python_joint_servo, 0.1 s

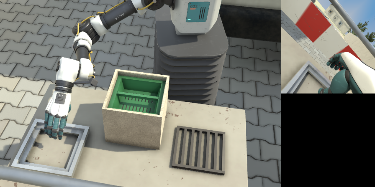R joints 14 62 100 39 -50 19, 555 -537 151, 28 -17 -94, 95 -7 30, 67, tips 15 6 124, 21 88 125, 4 88 125, -12 89 121, -27 91 109. Torso joints 233. Base. Camera 1341 -274 1145, -70 2 -72, 2 100 0
arm.servo_j([0.237, 1.074, 1.751, 0.686, -0.872, 0.324])
arm.gripper.move(0.067)
arm.move_thumb(0.015, 0.006, 0.124)
arm.move_index(0.021, 0.088, 0.125)
arm.move_middle(0.004, 0.088, 0.125)
arm.move_ring(-0.012, 0.089, 0.121)
arm.move_little(-0.027, 0.091, 0.109)
torso.move(0.233)
base.move(0.000, 0.000, 0.000)

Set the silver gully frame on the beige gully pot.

arm.servo_j([0.279, 0.999, 1.601, 0.723, -0.826, 0.233])
arm.move_ring(-0.012, 0.088, 0.121)
